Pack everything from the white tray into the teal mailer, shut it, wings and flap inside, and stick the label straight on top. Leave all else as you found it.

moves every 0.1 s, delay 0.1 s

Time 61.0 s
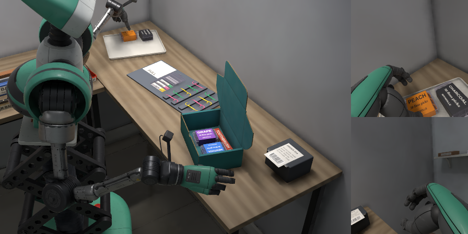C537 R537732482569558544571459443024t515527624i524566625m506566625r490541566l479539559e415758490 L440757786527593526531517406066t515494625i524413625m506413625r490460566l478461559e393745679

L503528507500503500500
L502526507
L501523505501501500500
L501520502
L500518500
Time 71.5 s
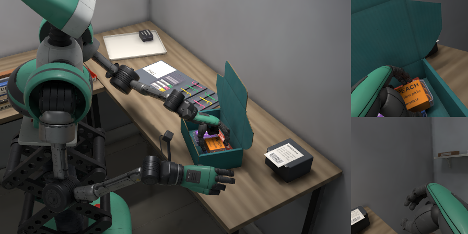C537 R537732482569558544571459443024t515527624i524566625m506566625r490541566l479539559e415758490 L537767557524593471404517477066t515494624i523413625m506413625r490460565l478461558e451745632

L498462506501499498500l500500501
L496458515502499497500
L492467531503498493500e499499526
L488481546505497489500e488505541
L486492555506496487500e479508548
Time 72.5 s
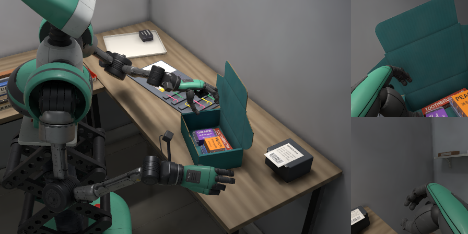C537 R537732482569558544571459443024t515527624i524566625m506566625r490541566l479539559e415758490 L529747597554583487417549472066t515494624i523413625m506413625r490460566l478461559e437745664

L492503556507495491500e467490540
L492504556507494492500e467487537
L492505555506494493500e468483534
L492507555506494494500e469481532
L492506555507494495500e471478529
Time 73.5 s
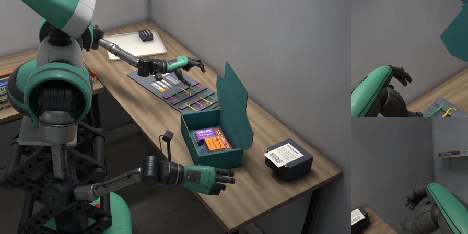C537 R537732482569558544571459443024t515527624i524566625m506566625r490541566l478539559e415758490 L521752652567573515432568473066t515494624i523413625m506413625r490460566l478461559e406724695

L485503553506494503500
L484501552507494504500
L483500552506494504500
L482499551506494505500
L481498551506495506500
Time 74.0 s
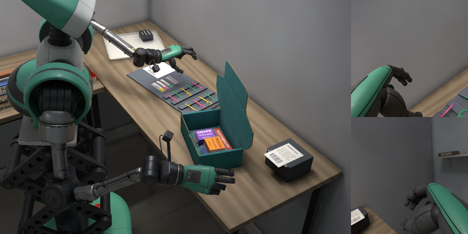C537 R537732482569558544571459443024t515527624i524566625m506566625r490541566l479539559e415758490 L512753680561574529431568473066t515494624i523413625m506413625r490460566l478461559e398701702

L480498551505495507500
L479499551505495508500e491451499
L478498550504495508500
L478497550504495509500
L477499550503496510500
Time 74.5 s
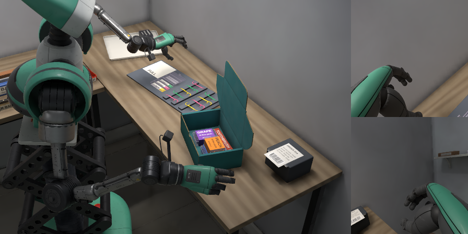C537 R537732482569558544571459443024t515527624i524566625m506566625r490541566l478539559e415758490 L501752707548578540426561472066t515494624i523413625m506413625r490460566l478461559e394677701

L478499551503496510500
L478500551502496510500
L478501551502497510500
L477501551501497510500
L478502552501497510500e501488495
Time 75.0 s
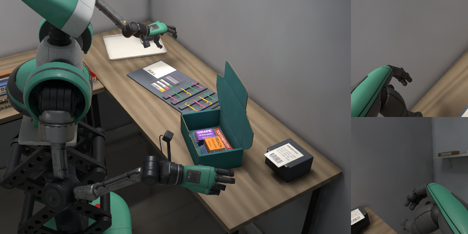C537 R537732482569558544571459443024t515527624i524566625m506566625r490541566l479539559e415758490 L488752733531583546418548469066t515494624i523413625m506413625r490460566l478461559e392665698

L478503552501498510500e503491496
L478505552500498510500
L478505552500498510500
L478506552499498509500
L478506552499499509500
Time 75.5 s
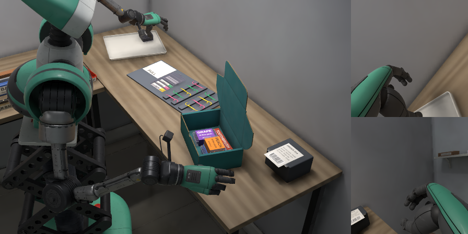C537 R537732482569558544571459443024t515527624i524566625m506566625r490541566l478539559e415758490 L476754760514587547412533466066t515494624i523413625m506413625r490460566l478461559e393665698

L478506552499499509500
L479507550500499509500
L483506541500499507500
L487504530500499505500
L493501516500499503500
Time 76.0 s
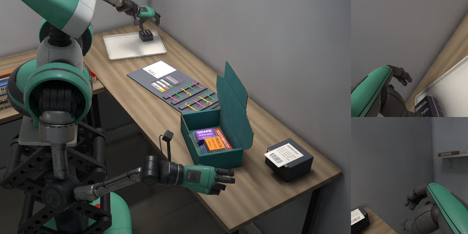C537 R537732482569558544571459443024t515527624i524566625m506566625r490541566l479539559e415758490 L465757783501589545409519464066t515494624i523413625m506413625r490460566l478461559e396674701

L497500505
hold
hold
L498510502500501500500
L496521504
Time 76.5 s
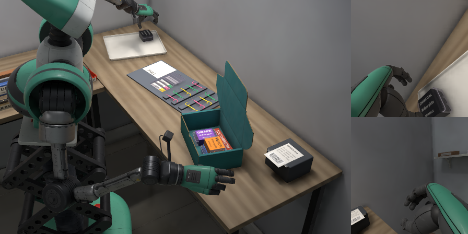C537 R537732482569558544571459443024t515527624i524566625m506566625r490541566l479539559e415758490 L464757786499589545409518463066t515494624i523413625m506413625r490460566l478461559e396675701

L495528505500501500500
L497526505501501500500
L498523502
L499520500
L500517500
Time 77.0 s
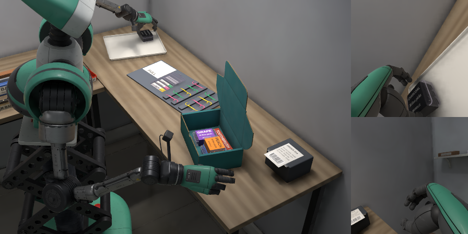C537 R537732482569558544571459443024t515527624i524566625m506566625r490541566l479539559e415758490 L462770787500589545408518465066t515494624i523413625m506413625r490460566l478461559e395688703

L500516500
L500510501
hold
Lt502500500
Lt502497500i500503500m500503500
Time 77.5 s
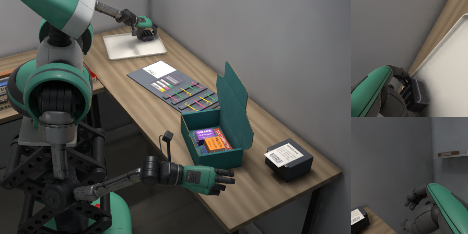C537 R537732481569558544571459442024t515527624i524566625m506566625r490541566l479539559e415758490 L462774787500589546408518465064t513492624i523413625m506413625r490460566l478461559e396691703

Lt502495500i500505500m500505500
Lt502494500i500505500m500505500
Li500505500m500505500
Lt502500500i500505500m501500500
Li500505500
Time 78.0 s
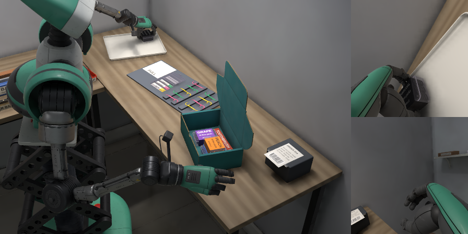C537 R537732482569558544571459443024t515527624i524566625m506566625r490541566l478539559e415758490 L461774787499589546408517465056t513489624i523420625m506418625r490460566l478461559e395691703

Lt502496501i500501500m500502500
Lt503489500i500502499m500505499r500500499l501500499
L502503500t503484499i500505499m499507499r500500497l501500497
Lt503484499i500506500
Lt503484499i499507500m500508499r500500497l501500497
Lr500500497
Lt504485498i499507499r500500497l500500498
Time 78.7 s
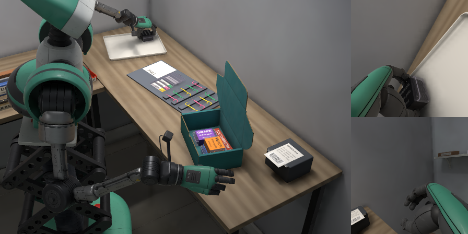C537 R537732482569558544571459443024t515527624i524566625m506566625r490541566l478539559e415758490 L461774787499589546408517465052t512487624i523421625m507419625r490460561l479460555e395691703

Lt504484498r500500497l500500498
hold
L502501500r500499498l500499498
L501489500
L501475499
L503461493501501499500r499499498l500499499
L508459482502501498500
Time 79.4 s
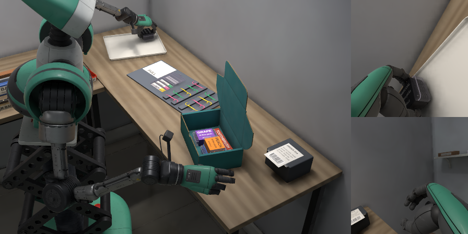C537 R537732482569558544571459443024t515527624i524566625m506566625r490541566l479539559e415758490 L462768787500589546408518465052t515487624i523420625m507419625r491459558l479459552e394683702

L514467468503502496500
L519480455503502495500t500484498r500498499l500499499e493468492
L522488448503503493500e495474492
L523490446503504493500
L523492446502504493500
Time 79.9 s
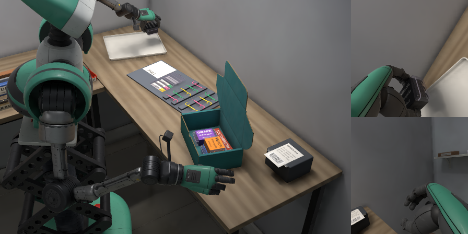C537 R537732482569558544571459443024t515527624i524566625m506566625r490541566l479539559e415758490 L470756768509586551409528470052t514487624i523420625m507419625r490457556l478458551e391667698

L523491446502504493500
L522492446502504492500
L521493447502505492500
L521494447501506492500e499502501
L522495447501506492500e502506503
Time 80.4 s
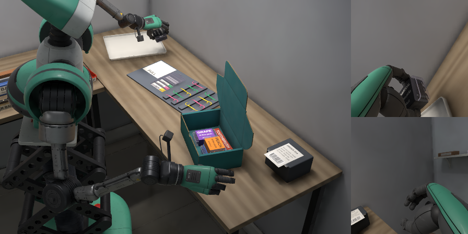C537 R537732482569558544571459443024t515527624i524566625m506566625r490541566l478539559e415758490 L483752741524581553411541478052t514487624i523420625m507419625r490457556l478458551e390665697

L523497447500506491500t499484499i500507500e503512505
L523500448500507491500e504519507
L524501449499508492500
L525501450499508492500
L525502450499508493500
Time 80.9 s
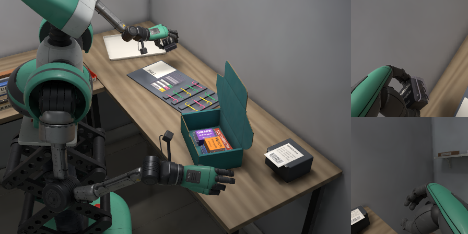C537 R537732482569558544571459443024t515527624i524566625m506566625r490541566l478539559e415758490 L496752714542577549416553489052t512487625i524421626m507419625r490457556l478458551e392674701

L525503450499507493500
L525503450498507494500t502484498
L524503450498507495500
L523501449498507496500
L522500448498506498500
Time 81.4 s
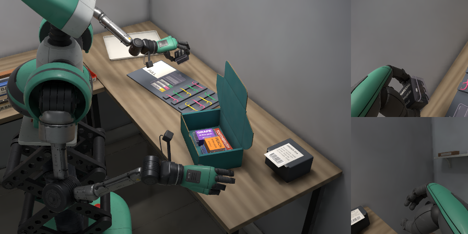C537 R537732482569558544571459443024t515527624i524566625m506566625r490541566l478539559e415758490 L510753688555573541421561498052t513487625i524421626m507419625r490457556l478458551e397696703

L520498447498505499500
L518497447498505500500
L516495446499504501500
L514493445499503503500
L512493443499502505500
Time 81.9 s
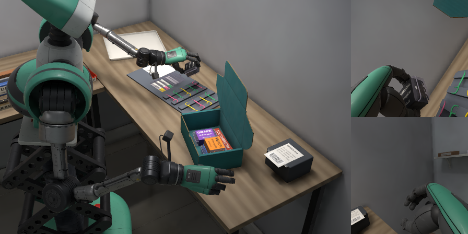C537 R537732482569558544571459443024t515527624i524566625m506566625r490541566l479539559e415758490 L520752660559573534421562503052t513487625i524421626m507419625r490457556l478458551e408720697

L510493443499501506500
L509493443500500506500e541534468
L508494443500500507500
L508495442501499509500
L508497442501498511500
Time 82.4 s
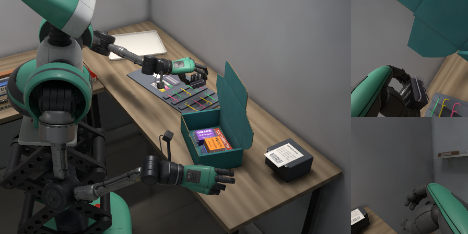C537 R537732482569558544571459443024t515527624i524566625m506566625r490541566l479539559e415758490 L525749631551579534415553503052t513487625i524421626m507419625r490457556l478458551e429737679

L508498441501498511500
L508500440501497512500e545507443
L508501440502497512500
L508502440502496513500
L509504441502496513500
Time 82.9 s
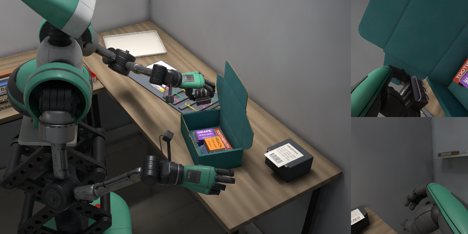C537 R537732482569558544571459442024t515527624i524566625m506566625r490541566l478539559e415758490 L529749601532586539406535499052t513487625i524421626m507419625r490457556l478458551e451741649

L509505443502496513500
L507504453502497511500e519484449
L505503466501498508500e514483465
L503501482e508488484
L501500494
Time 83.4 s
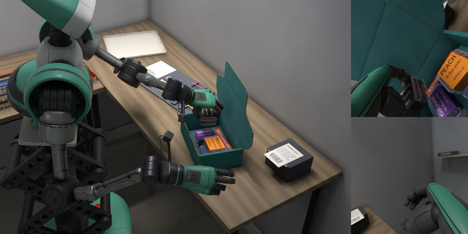C537 R537732482569558544571459442024t515527624i524566625m506566625r490541566l478539559e415758490 L532751578513589544402517494052t513487625i524421626m507419625r490457556l478458551e460734626

hold
hold
L499506501500496500500e502498500
L499513502500492500500e504495499
L499519503500489500500e504494498
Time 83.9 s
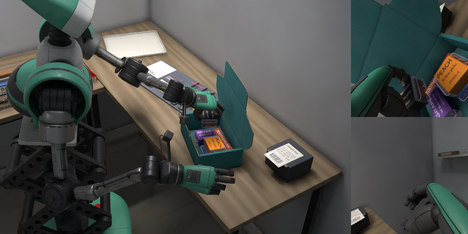C537 R537732482569558544571459443024t515527624i524566625m506566625r490541566l479539559e415758490 L532753578512589544402518490052t513487625i524421626m507419625r490457556l478458551e461733626

L499521503499489500500e503494496
L499520502499491500500e502496496
L499516501500495500500e502498498
L500514500e502499500
L500513500e501499501
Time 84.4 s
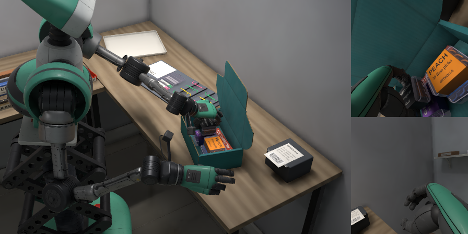C537 R537732482569558544571459443024t515527624i524566625m506566625r490541566l478539559e415758490 L532762579506589545404518476052t513487625i524421626m507419625r490457556l478458551e462731625

L500512500e501498502
L500511500e501499501
L500507500e501500501
hold
L499500500
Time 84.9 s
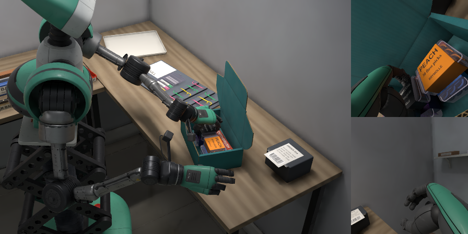C537 R537732482569558544571459443024t515527624i524566625m506566625r490541566l478539559e415758490 L532768580505589545404518476052t513487625i524421626m507419625r490457556l478458551e462731626

hold
Lt502488498i499505499m500505499
Lt501496500i500502500m500502500
Lt500501500i500499500m500499500e503495500
Lt499501500i500499500m500499500
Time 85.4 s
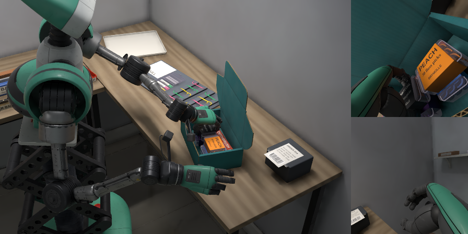C537 R537732482569558544571459443024t515527624i524566625m506566625r490541566l479539559e415758490 L532768580506589545404518476054t513488625i524420626m507419625r490457556l478458551e463730626

L501499500t499501500i500498500m500498500
Lt500502500i500498500m500498500
Lt500505500i500494500m500495500r500501501l500501501
Lt501504500r500501502l501502504
Lt502503500r500502506l500501503
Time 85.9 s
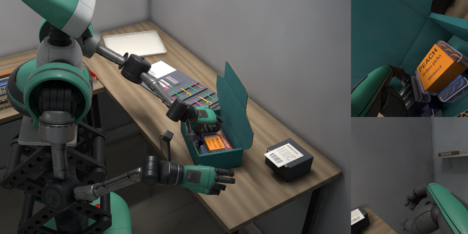C537 R537732482569558544571459443024t515527624i524566625m506566625r490541566l479539559e415758490 L532768580505589545404518476063t513493625i524415626m507414625r490458556l478458551e463729626

Lt502501500r500501504l501502505
Lt501500500l500500503
Lr500502503l500500503
R500499500 L499499500m499500500r500502503l500500502e503495501
Lr500501503e505493502
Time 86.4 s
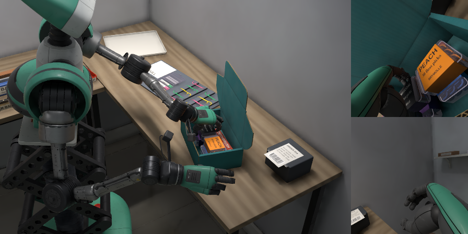C537 R537732482569558544571459443024t515527624i524566625m506566625r490541566l478539559e415758490 L532768580505589545404518476066t515494625i524413626m507412625r490460563l478460557e463729626

L500497500
R500500503500499500500 L500488500r500499501l500500501e507488503
R500499505500498501500 L500476500r500499501e511479506
R500498508501497502500 L499462504498501499500r500499501e513475513
R500498510501496502500 L497457509495501498500t500498500i500502500m500503500l501501501e509481521
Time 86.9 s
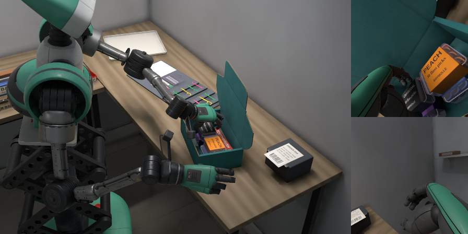C537 R537732483568558545572460444024t515527624i524566625m506566625r490541566l479539559e416758489 L532761580506589544405518476066t515494625i524413626m506412625r490460565l478460559e468721629

R501498512501495502500 L495466518490503496500t500493500i500508500m500508500r500500501
R501498513501495502500 L492481526486504495500t500489500i500511500m500512500
R501497515501494503500 L491491531483504494500t500490500i500511500m500512500
R501496519501493504500 L491492532482504493500t500490500i500512500m500512500
R501496521502492504500 L491492533482504494500t500490500i500506500m500505500e473509555
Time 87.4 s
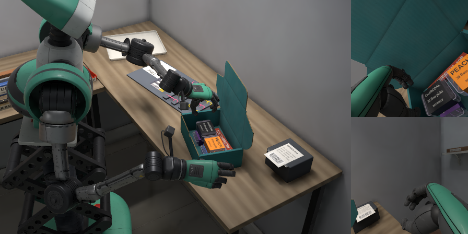C537 R538731490560560552579464450024t515527624i524566625m506566625r490541566l479539559e418756486 L529749589515596523405521478042t515483625i524425626m506426626r490460566l479461560e463723653

R502496523502490504500 L490491535482503494500t500491500i500506500m500506500e469506554
R502496525502489505500 L491489537481501495500t500498499i500504499m500504499r500500499l500500499e465504551
R502496526502489505500 L491489539481500496500t500499500i500503500m500502500r499500500e462502548
R503495528503489506500 L493486541482498497500t500497499i500502499m500501499e461497544
R503495530503488506500 L495485542482496497500t501491498i499504499m500503499r500499498l500500499e460493540
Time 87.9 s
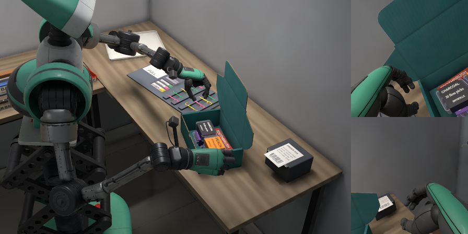C537 R538729503545562564589473464024t515527624i524566625m506566625r490541566l479539559e425753482 L524744606525596490406522474026t515475624i524434625m506433625r490460566l479461559e445725678

R503494532503487506500 L498482543482494498500t500499500i500501500m500501500r500499500l500500501
R503496533503486506500 L500482544482493498500t500497500i500502500m500502500r500500499l501500500
R503495533503486506500 L504481544483491498500t500503501i500498501m500498501r500500501l500500501
R503495533502486506500 L506481543483490498500
R503495533502487506500 L508481542483491497500e472482519
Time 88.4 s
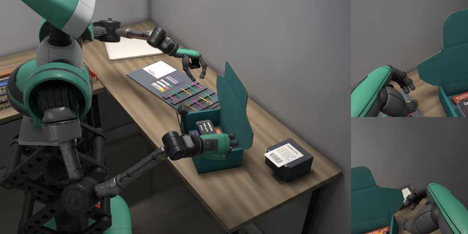C537 R539726522519563576598485487024t515527624i524566625m506566625r490541566l479539559e436749480 L525734629533587462412514455022t515471624i523435625m506434625r490460566l478461560e426719692

R503496533503487506500 L508481541483491497500e473481517
R503495532503487506500 L508481541483492496500e473481515
R504495532503487505500 L507482539483493495500e473481512
R503496531503488505500 L506483538483494494500
R503495529503488505500 L505483536483495494500
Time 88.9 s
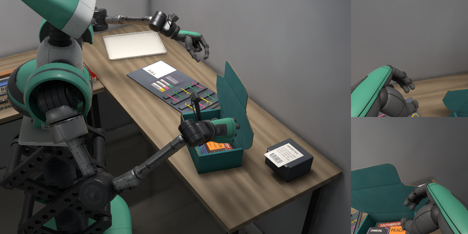C537 R540724537497560580600495507024t515527624i524566625m506566625r490541566l479539559e449745483 L528724647544571445419505442023t515472624i523434626m506433625r490460566l478461560e412709700

R502497523502491504500 L503487529486496495500
R502497517501493503500 L503490521490497496500
R501499509 L502495510
L501498504
L499500500500500500500
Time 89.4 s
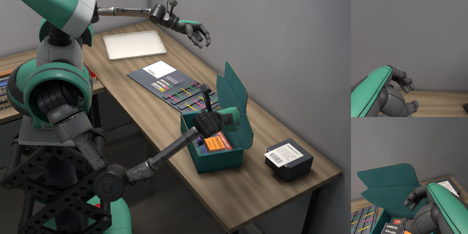C537 R540723546484557580598500520024t515527624i524566625m506566625r490541566l479539559e455743487 L530719658552557436422500437023t515472624i523434626m506433625r490460566l478461560e407704702

hold
hold
B500500499
B496496489
B491490471
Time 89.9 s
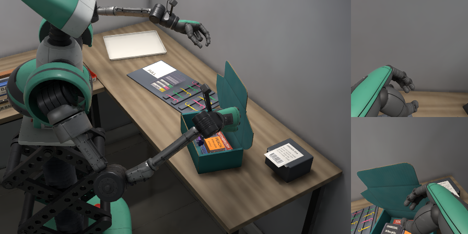C537 R540723546484557580598500519024t515527624i524566625m506566625r490541566l479539559e454743486 L530719658551557436422500437023t515472624i523434626m506433625r490460566l478461560e407703701

B485485455
L498496495 B484483450
B485485457
B491491473
hold
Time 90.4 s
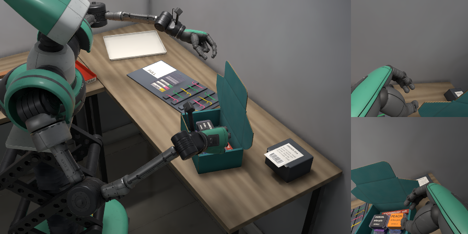C537 R527723515497557582600500504024t515527624i524566625m506566625r490541566l478539559e434743470 L534718627541558430414500449023t515472624i523434626m506433625r490460566l478461560e419704690

hold
hold
hold
hold
hold
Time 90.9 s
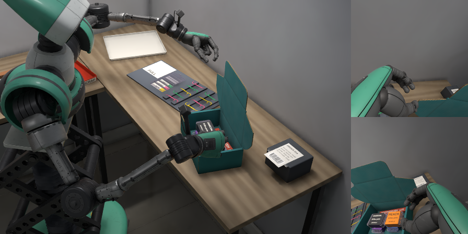C537 R528723517496557582600500504024t515527624i524566625m506566625r490541566l478539559e434743471 L535719629541557429414500450023t515472624i523434626m506433625r490460566l478461560e420704691

hold
hold
hold
hold
hold
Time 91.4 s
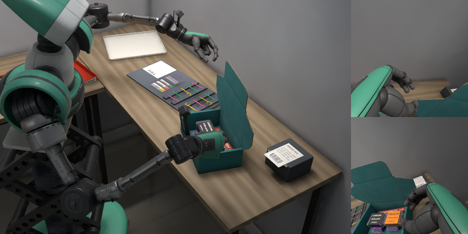C537 R528723516497557582600500504024t515527624i524566625m506566625r490541566l478539559e434743471 L535719629541557429414500449023t515472624i523434626m506433625r490460566l478461560e420704690

Le501508498
L500500501e501519496
Le501528493
L500500502e502532490
Le503536487
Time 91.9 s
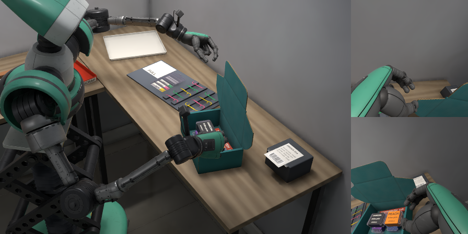C537 R528723516497557582600500504024t515527624i524566625m506566625r490541566l478539559e434743471 L535719629541557429414500450023t515472624i523434626m506433625r490460566l478461560e420713688

L499500502e504539483
Le505541479
L500500501500499500500e507540475
L500500501e509539471
L499500501e510537468
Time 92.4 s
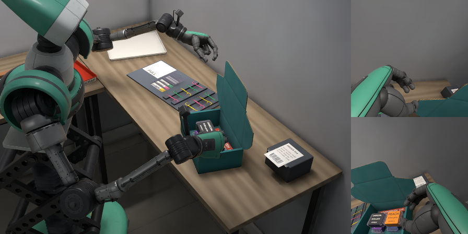C537 R528723516497557582600500504024t515527624i524566625m506566625r490541566l478539559e434743471 L535719629541557429414500449023t515472624i523434626m506433625r490460566l478461560e423733677

L499500501e510534465
Le508523473
hold
L500500500
hold
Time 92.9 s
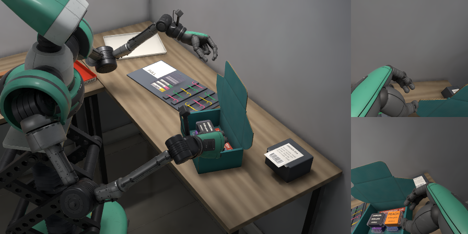C537 R528723516497557582600500504024t515527624i524566625m506566625r490541566l478539559e434743471 L535719629541558429414500449023t515472624i523434626m506433625r490460566l478461560e426743667

hold
R511499502 L501501498
R524499504 L502503495
R539499507 L503505492500501500500
R548499509500500500500 L504507491
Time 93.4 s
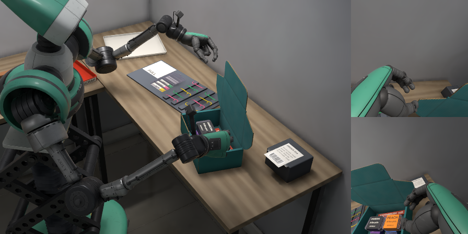C537 R536723518496557582600500505024t515527624i524566625m506566625r490541566l478539559e441740473 L536720627541558429413500450023t515472624i523434626m506433625r490460566l478461560e427743666

R553498510 L505508490499501500500
R553499510 L505508489499501500500
R546501511 L505508488
R535503513 L506509487500501500500
R521507516 L507511485
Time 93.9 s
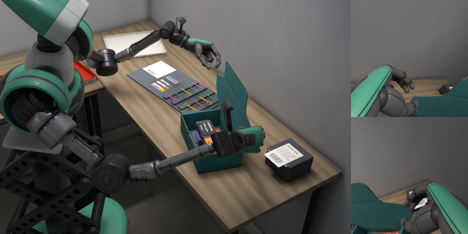C537 R560723523495557582600501505024t515527624i524566625m506566625r490541566l478539559e459727484 L538724621540557428413499451023t515472624i523434626m506433625r490460566l478461560e428745663

R511510518 L508512484
R503512518500500499500 L508512484
R500512518 L509512484
R499512517500500500500 L508511484
R499511516 L507510486
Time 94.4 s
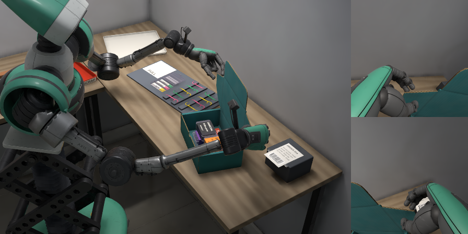C537 R563729532496557582600500505024t515527624i524566625m506566625r490541566l478539559e460728489 L543731613539557428412500452023t515472624i523434626m506433625r490460566l478461560e431747658

R499506510 L504506492
R499502504
hold
Rt500502500i500497500m500497500 Lt500497500i500503500m500503500
Rt500504500i500495500m500495500 Lt500495500i500506500m500505500
Rt500504500i500495500m500495500 Lm500505500
